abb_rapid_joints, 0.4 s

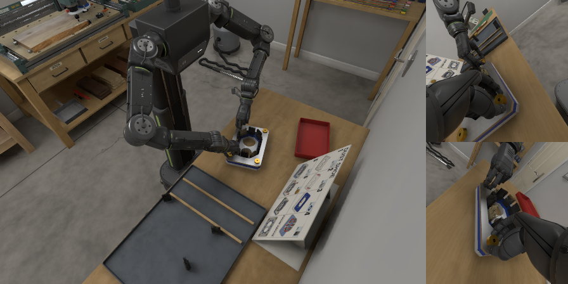R joints 58 53 -98 101 82 -29 -32, 427 -147 906, 0 -2 -100, 29 96 -2, 16, tips 13 25 104, 21 55 105, 5 53 104, -8 34 50, -18 33 45. L joints 48 42 -92 111 47 -38 4, 364 37 906, -1 1 -100, -29 96 1, 16, tips 11 -24 104, 20 -53 105, 5 -53 105, -8 -33 49, -18 -33 44. Torso joints 885. Base. Camera 823 -736 1873, -41 48 -78, 80 59 -5
T_ROB_R: MoveAbsJ [58.4,52.6,-98.0,100.6,82.3,-28.7,-31.5], vmax, fine, tool0;
T_ROB_R: g_MoveTo 16.1;
T_ROB_R: Set_thumb [13.1,25.4,103.6];
T_ROB_R: Set_index [20.9,55.2,105.1];
T_ROB_R: Set_middle [4.5,52.9,104.3];
T_ROB_R: Set_ring [-8.2,33.8,49.9];
T_ROB_R: Set_little [-17.5,33.0,45.2];
T_ROB_L: MoveAbsJ [47.9,41.8,-91.7,110.9,46.6,-38.4,3.7], vmax, fine, tool0;
T_ROB_L: g_MoveTo 16.5;
T_ROB_L: Set_thumb [10.8,-24.2,103.9];
T_ROB_L: Set_index [19.9,-53.5,105.0];
T_ROB_L: Set_middle [5.0,-53.2,105.3];
T_ROB_L: Set_ring [-8.0,-33.1,49.5];
T_ROB_L: Set_little [-17.8,-33.4,44.4];
Set_torso [885.1];
Set_base [0.0,0.0,0.0];

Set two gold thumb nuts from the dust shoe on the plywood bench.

T_ROB_R: MoveAbsJ [59.7,43.1,-93.6,84.2,110.5,-56.7,-89.8], vmax, fine, tool0;
T_ROB_R: g_MoveTo 1.5;
T_ROB_R: Set_thumb [14.4,39.4,98.9];
T_ROB_R: Set_index [18.9,44.9,102.1];
T_ROB_R: Set_middle [4.5,46.5,102.1];
T_ROB_R: Set_ring [-8.2,34.3,48.2];
T_ROB_R: Set_little [-17.5,34.0,44.0];
T_ROB_L: MoveAbsJ [25.4,36.7,-74.3,118.3,5.9,-63.6,50.8], vmax, fine, tool0;
T_ROB_L: g_MoveTo 1.4;
T_ROB_L: Set_thumb [15.9,-41.3,97.9];
T_ROB_L: Set_index [18.2,-43.3,101.6];
T_ROB_L: Set_middle [4.6,-44.3,101.6];
T_ROB_L: Set_ring [-8.0,-33.6,48.5];
T_ROB_L: Set_little [-17.9,-34.4,43.2];
Set_base [-0.1,-0.2,0.0];
